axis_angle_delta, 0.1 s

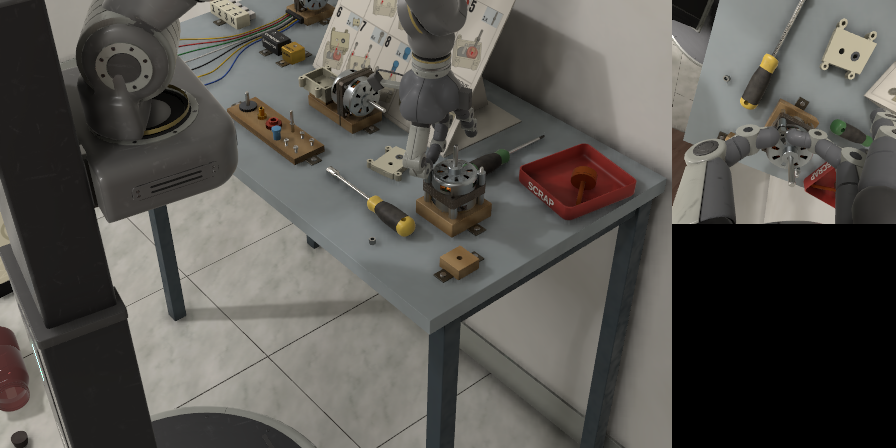R 507 -9 100, 0 -1 -100, 81 59 0, 8, tips 0 -18 158, 30 114 165, 0 14 160, -30 114 165. Camera -217 -1133 1046, 34 70 -62, 88 -47 -4

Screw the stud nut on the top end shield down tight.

position: -0.1 0.1 0.0; rotation: 0.02 0.01 1.00 27.5; gripper: 0.8; thumb: 0.0 0.1 0.0; index: 0.0 0.6 -0.5; middle: 0.0 0.0 0.0; ring: 0.0 0.7 -0.5
